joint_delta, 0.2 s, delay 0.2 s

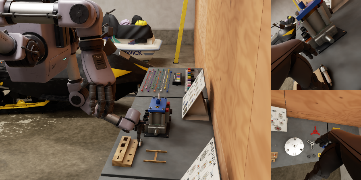R joints 1 118 97 -71 82 -137, 377 -456 1452, -40 23 -89, 71 -54 -46, 96, tips 15 -12 123, 26 105 124, 5 106 125, -16 106 122, -40 102 103. L joints -2 5 64 -42 -67 106, 360 435 865, 0 10 -99, -4 -99 -10, 84, tips 15 3 124, 25 -96 125, 5 -96 125, -11 -40 66, -27 -38 59. Torso joints 698. Base. Camera 620 -1225 1753, -16 93 -33, 99 16 -2

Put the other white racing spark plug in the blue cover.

Rt500500500 L505498490499497510500t500500500i500500500m500500500r500500500l500500499 B500500500
